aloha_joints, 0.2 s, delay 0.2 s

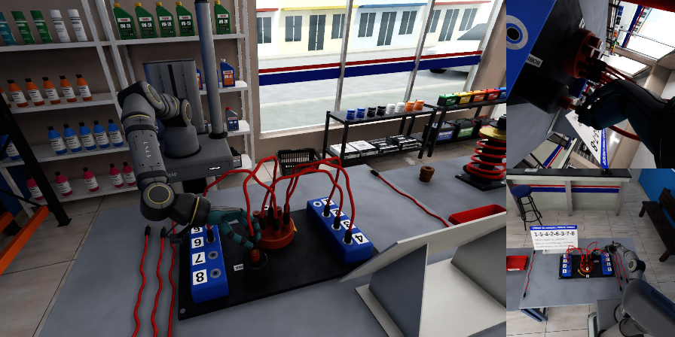R joints 18 61 26 68 -130 -61 -8, 620 157 138, 66 56 -50, -66 75 -3, 9, tips 14 26 105, 20 49 105, 3 47 105. Torso joints 571. Base. Camera 1003 85 531, -86 18 -48, 24 97 -5
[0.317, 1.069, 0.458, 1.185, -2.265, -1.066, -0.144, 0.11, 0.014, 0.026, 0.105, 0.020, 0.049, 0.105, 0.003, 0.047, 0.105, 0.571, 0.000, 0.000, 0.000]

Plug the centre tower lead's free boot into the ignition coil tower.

[0.319, 1.132, 0.459, 1.120, -2.253, -1.121, -0.116, 0.00, 0.018, 0.054, 0.093, 0.017, 0.031, 0.097, 0.004, 0.038, 0.101, 0.571, 0.000, 0.000, 0.000]
